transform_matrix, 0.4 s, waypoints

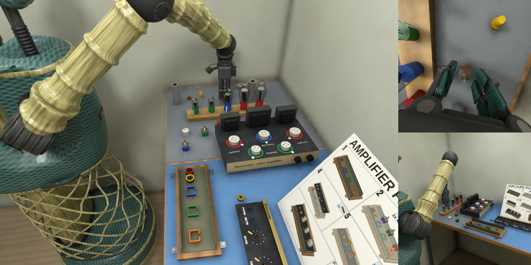R 725 145 45, 0 0 -100, 22 97 0, 44. Base. Camera 526 -875 685, 5 76 -64, 99 -11 -5
matrix: -0.974 0.225 -0.004 0.725 0.225 0.974 -0.004 0.145 0.003 -0.004 -1.000 0.045; gripper: 0.044
base: 0.000 0.000 0.000

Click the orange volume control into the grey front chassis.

matrix: -0.974 0.226 -0.003 0.725 0.226 0.974 -0.002 0.145 0.003 -0.003 -1.000 0.032
base: 0.000 0.000 0.001
